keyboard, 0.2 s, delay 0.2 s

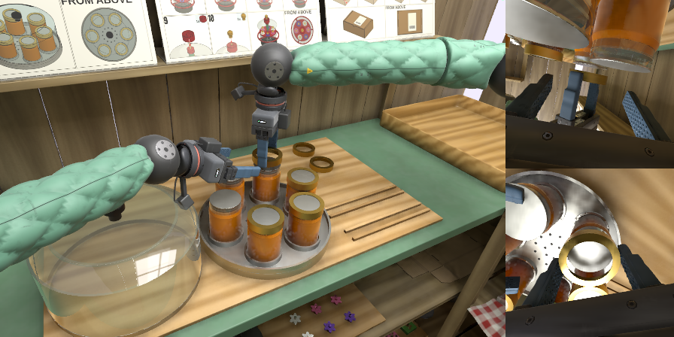R 46 406 702, 0 100 0, 33 0 95, 71. L -19 395 646, 70 37 61, -65 0 76, 92. Base. Camera 559, 2 54 84, 100 -3 0

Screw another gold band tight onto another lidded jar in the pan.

R> f9 w1 x13
